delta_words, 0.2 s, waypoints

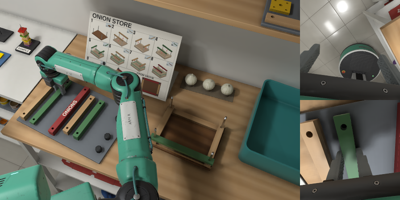R -378 1029 782, 1 100 0, 88 -1 -47, 23. L -702 849 521, 0 100 0, 91 0 40, 110. Base. Camera 1060, 2 81 58, 100 -2 0

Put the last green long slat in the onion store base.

R right 47 up 54 near 3 ccw 8 close 23 L right 0 tipaway 0 B500500500
